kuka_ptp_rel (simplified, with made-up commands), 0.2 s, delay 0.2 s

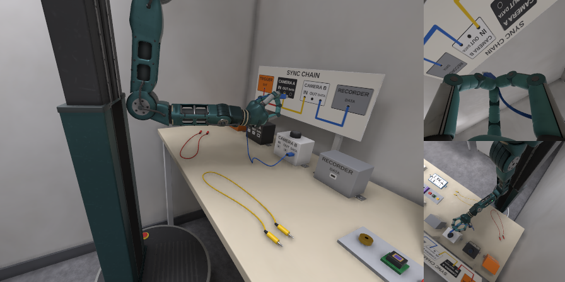R joints 0 -17 106 34 -9 -54, 506 48 258, 82 28 50, -56 21 80, 3, tips 0 -6 134, 9 5 137, -11 6 137. Torso joints 740. Base. Camera 129 -652 377, 16 91 -38, 99 -16 4

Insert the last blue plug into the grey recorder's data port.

PTP_REL {A1 4.87, A2 0.16, A3 0.27, A4 7.51, A5 -6.08, A6 3.31}
GRIP(0.0)
